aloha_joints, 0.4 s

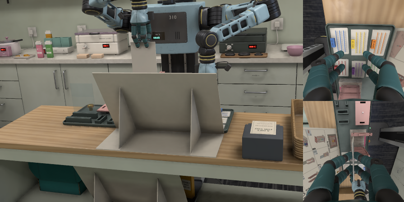R joints 114 12 -90 76 -67 100 68, 463 0 314, -2 0 -100, -100 2 2, 0, tips 19 -7 130, 19 5 131, -19 6 130, -19 -6 131. L joints 113 58 -123 113 -84 73 52, 436 247 101, 0 0 -100, 100 1 0, 43, tips 19 29 131, 19 -30 131, -19 -29 131, -19 30 131. Torso joints 731. Base. Camera 1896 513 555, -90 -31 -30, -30 95 -7
[1.964, 1.014, -2.143, 1.980, -1.471, 1.279, 0.903, 0.38, 0.019, 0.029, 0.131, 0.019, -0.030, 0.131, -0.019, -0.029, 0.131, -0.019, 0.030, 0.131, 1.997, 0.203, -1.576, 1.330, -1.168, 1.747, 1.180, 0.00, 0.019, -0.007, 0.130, 0.019, 0.005, 0.131, -0.019, 0.006, 0.130, -0.019, -0.006, 0.131, 0.731, 0.000, 0.000, 0.000]

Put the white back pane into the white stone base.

[1.963, 1.013, -2.143, 1.979, -1.471, 1.279, 0.903, 0.39, 0.019, 0.029, 0.131, 0.019, -0.030, 0.131, -0.019, -0.029, 0.131, -0.019, 0.030, 0.131, 1.922, 0.258, -1.623, 1.464, -1.232, 1.638, 1.220, 0.01, 0.019, 0.019, 0.114, 0.019, -0.036, 0.092, -0.019, -0.033, 0.094, -0.019, 0.034, 0.096, 0.731, 0.000, 0.000, 0.000]
